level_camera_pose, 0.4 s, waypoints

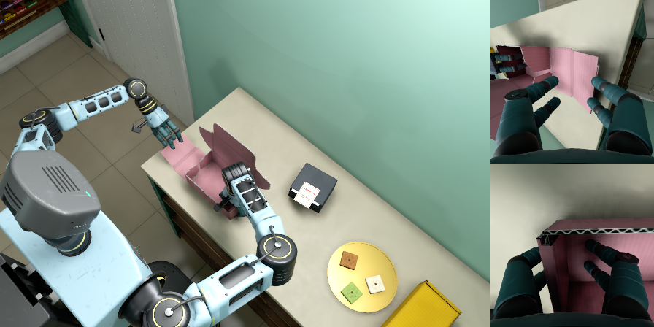R -20 1253 501, 1 100 0, -72 1 69, 38, tips 18 -28 131, 19 26 131, -19 26 131, -19 -28 131. L -246 1207 719, 47 77 -44, -56 64 53, 46, tips 18 35 131, 19 -27 130, -19 -27 131, -19 32 131. Base. Camera 1270, 0 89 46, 100 -1 0
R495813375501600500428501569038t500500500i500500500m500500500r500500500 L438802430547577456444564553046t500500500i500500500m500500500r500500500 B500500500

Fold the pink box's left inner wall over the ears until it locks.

R495815375501600499428502569050t500500499i500513502m500511502r500499500 L445794423547576455445565553039t500495500i500497500m500496500r500498500
